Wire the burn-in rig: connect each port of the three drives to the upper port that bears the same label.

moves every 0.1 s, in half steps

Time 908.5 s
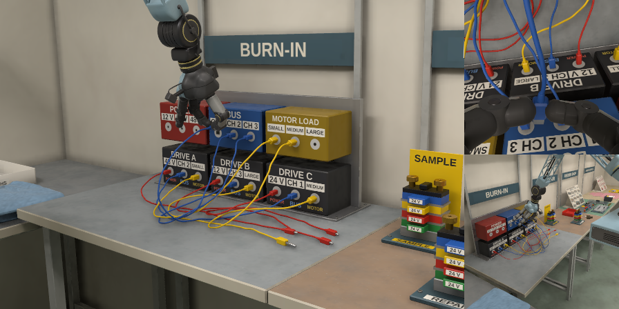C512 R484567646525592529436493576008t500482657i530616664m500514659r470625656e422408575

R451510598500472500500
R458516589500474500500
R476528572500480500500
R490536558502488500500
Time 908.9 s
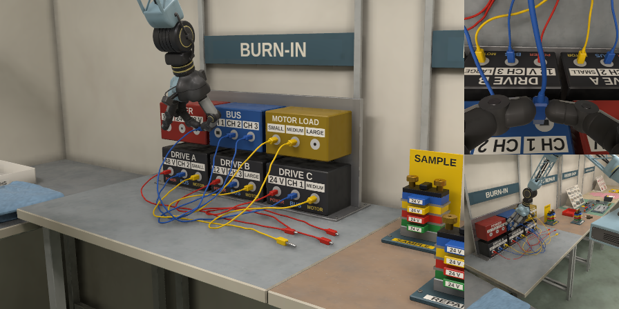C512 R477571664520592533424493564008t500482657i530616664m500514659r470625656e422414582

R505536538502494500500
R512528525
R508516511
hold
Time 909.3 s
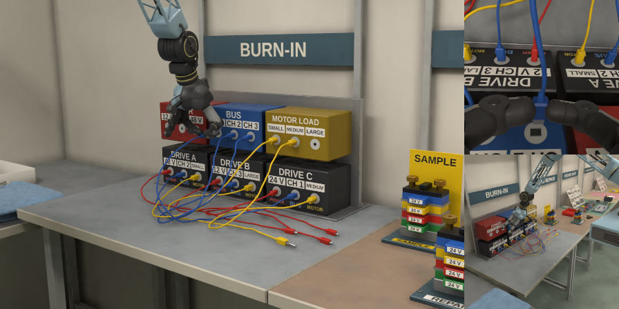C512 R478576668519592534423493563008t500482657i530616664m500514659r470625656e425421585

hold
hold
hold
hold
R507498505
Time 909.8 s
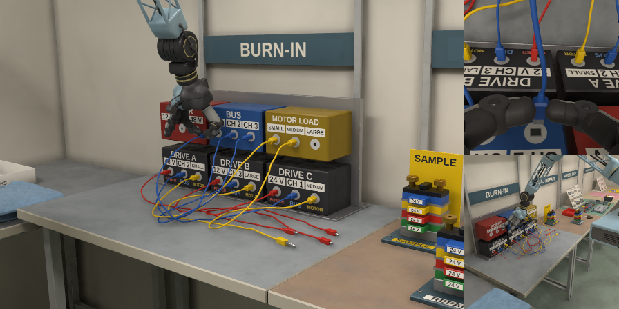C512 R478576668519592534423493563008t500482657i530616664m500514659r470625656e425421585

R512498512
R516500516498500500500
R514500516
R514500514
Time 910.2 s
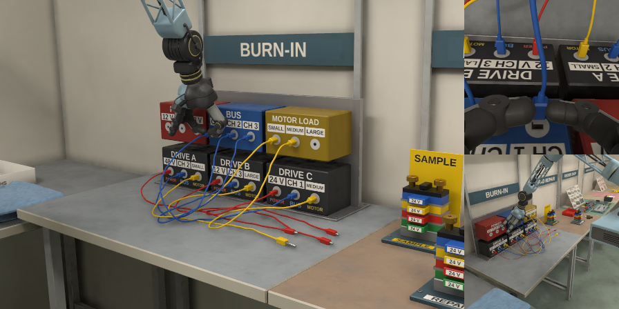C512 R481576672519592533423493563008t500482657i530616664m500514659r470625656e425423586

R512500514
R514500512500496498500
R512498511500494498500
R511498509502494500500
